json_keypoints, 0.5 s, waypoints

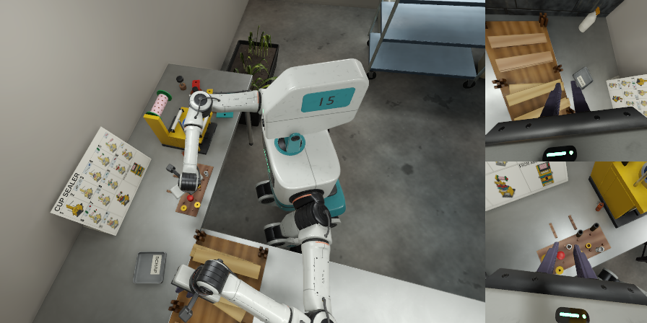R 509 -57 112, 28 -36 -89, -83 -55 -4, 38. L 484 379 307, 51 0 -86, 75 -50 44, 25. Base. Camera 231 449 1209, 1 -46 -89, -98 16 -9
{"right": {"points": [475.8, -13.7, 218.7, 533.5, -40.7, 112.9, 485.1, -72.6, 110.6]}, "left": {"points": [423.4, 378.4, 410.9, 500.9, 367.5, 317.3, 467.0, 390.2, 297.5]}, "base": [0.0, 0.0, 0.000]}

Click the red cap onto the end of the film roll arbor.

{"right": {"points": [476.6, 15.8, 173.2, 534.7, -17.1, 69.3, 487.3, -50.6, 69.7]}, "left": {"points": [423.7, 377.9, 411.1, 501.1, 367.6, 317.2, 466.9, 390.0, 297.5]}}
